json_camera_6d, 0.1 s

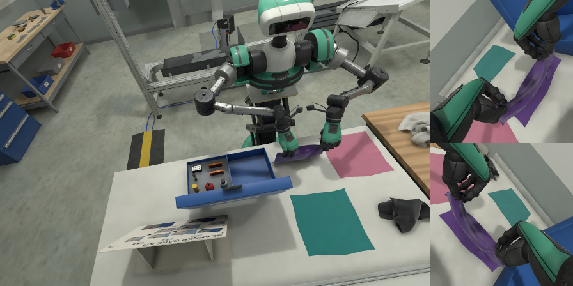R 351 43 950, 9 54 84, 45 73 -52, 0, tips 15 40 123, 21 53 126, 4 52 125, -13 47 121, -28 50 109. L 511 14 943, 16 53 83, 21 -84 50, 0, tips 16 -42 123, 22 -54 126, 5 -52 125, -13 -48 122, -28 -50 109. Base. Camera 1781, -14 -61 -78
{"right": {"position": [0.351, 0.043, 0.950], "rotation": [0.889, -0.421, 0.181, 0.450, 0.728, -0.517], "gripper": 0.000, "thumb": [0.015, 0.040, 0.123], "index": [0.021, 0.053, 0.126], "middle": [0.004, 0.052, 0.125], "ring": [-0.013, 0.047, 0.121], "little": [-0.028, 0.050, 0.109]}, "left": {"position": [0.511, 0.014, 0.943], "rotation": [-0.966, -0.092, 0.243, 0.206, -0.841, 0.501], "gripper": 0.000, "thumb": [0.016, -0.042, 0.123], "index": [0.022, -0.054, 0.126], "middle": [0.005, -0.052, 0.125], "ring": [-0.013, -0.048, 0.122], "little": [-0.028, -0.050, 0.109]}, "base": [0.000, 0.000, 0.000]}

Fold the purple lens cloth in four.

{"right": {"position": [0.355, 0.063, 0.950], "rotation": [0.889, -0.420, 0.184, 0.453, 0.742, -0.494], "gripper": 0.000, "thumb": [0.016, 0.055, 0.118], "index": [0.020, 0.044, 0.122], "middle": [0.005, 0.049, 0.123], "ring": [-0.013, 0.047, 0.121], "little": [-0.028, 0.050, 0.109]}, "left": {"position": [0.514, 0.033, 0.944], "rotation": [-0.965, -0.091, 0.244, 0.201, -0.856, 0.476], "gripper": 0.000, "thumb": [0.017, -0.055, 0.118], "index": [0.020, -0.043, 0.122], "middle": [0.005, -0.049, 0.123], "ring": [-0.013, -0.048, 0.122], "little": [-0.028, -0.050, 0.109]}, "base": [0.000, 0.000, 0.000]}
